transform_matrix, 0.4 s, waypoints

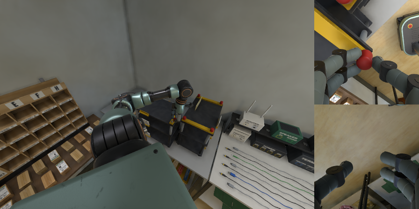R 227 -301 951, 9 -15 -98, 21 97 -12, 36, tips 0 -27 145, 12 26 147, -12 26 147. L 397 464 1169, -6 8 -100, -32 -95 -5, 12, tips 0 14 145, 12 -15 146, -12 -15 146. Base. Head 65 40. Camera 87 78 1695, 32 69 -64, 91 -42 0
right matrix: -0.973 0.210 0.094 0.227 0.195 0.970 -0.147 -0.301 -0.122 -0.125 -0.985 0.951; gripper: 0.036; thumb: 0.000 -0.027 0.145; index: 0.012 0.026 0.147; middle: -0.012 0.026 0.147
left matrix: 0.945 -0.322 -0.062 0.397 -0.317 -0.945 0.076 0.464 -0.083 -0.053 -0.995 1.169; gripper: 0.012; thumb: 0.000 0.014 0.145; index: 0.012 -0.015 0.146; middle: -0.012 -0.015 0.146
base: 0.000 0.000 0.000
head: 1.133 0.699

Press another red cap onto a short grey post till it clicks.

right matrix: -0.973 0.210 0.093 0.227 0.195 0.970 -0.148 -0.301 -0.121 -0.126 -0.985 0.951
left matrix: 0.969 -0.228 -0.093 0.391 -0.221 -0.972 0.079 0.484 -0.109 -0.056 -0.993 1.166; gripper: 0.000; thumb: 0.000 0.007 0.142; index: 0.012 -0.008 0.144; middle: -0.012 -0.010 0.144
